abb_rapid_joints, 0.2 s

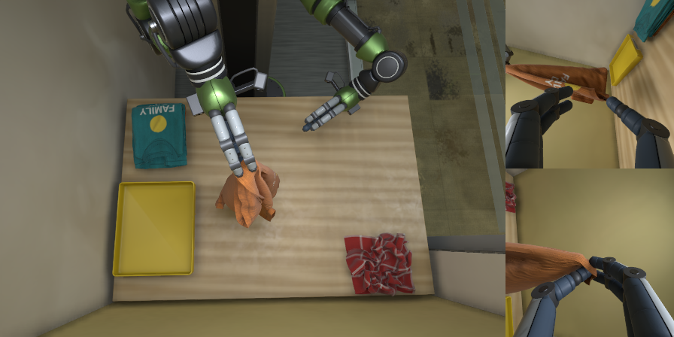R joints -30 11 137 -2 -113 10, 543 17 594, 90 35 -25, 26 0 97, 0, tips 0 -5 141, 12 8 145, -12 9 145. L joints 41 -23 111 44 -99 -90, 367 189 303, 57 -82 -10, -18 -1 -98, 49, tips 0 33 145, 12 -32 146, -12 -32 146. Torso joints 841. Base. Camera 662 23 1093, -22 2 -97, 2 100 1
T_ROB_R: MoveAbsJ [-29.7,11.2,137.4,-1.6,-112.5,10.4], vmax, fine, tool0;
T_ROB_R: g_MoveTo 0.0;
T_ROB_R: Set_thumb [0.0,-5.0,141.5];
T_ROB_R: Set_index [11.5,7.6,145.0];
T_ROB_R: Set_middle [-11.5,9.2,145.2];
T_ROB_L: MoveAbsJ [41.2,-22.9,110.8,43.7,-98.7,-89.6], vmax, fine, tool0;
T_ROB_L: g_MoveTo 48.6;
T_ROB_L: Set_thumb [0.0,33.4,145.3];
T_ROB_L: Set_index [11.5,-32.2,146.4];
T_ROB_L: Set_middle [-11.5,-32.4,146.5];
Set_torso [841.4];
Set_base [0.0,0.0,0.0];

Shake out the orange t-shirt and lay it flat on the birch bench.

T_ROB_R: MoveAbsJ [-26.4,10.7,136.5,3.3,-111.0,6.6], vmax, fine, tool0;
T_ROB_R: Set_thumb [0.0,8.6,134.3];
T_ROB_R: Set_index [11.5,-5.9,138.8];
T_ROB_R: Set_middle [-11.5,-4.5,139.0];
T_ROB_L: MoveAbsJ [39.6,-22.4,111.6,44.1,-99.9,-84.7], vmax, fine, tool0;
T_ROB_L: Set_thumb [0.0,32.8,145.3];
T_ROB_L: Set_index [11.5,-31.8,146.4];
T_ROB_L: Set_middle [-11.5,-31.9,146.5];
Set_base [0.1,0.1,0.0];
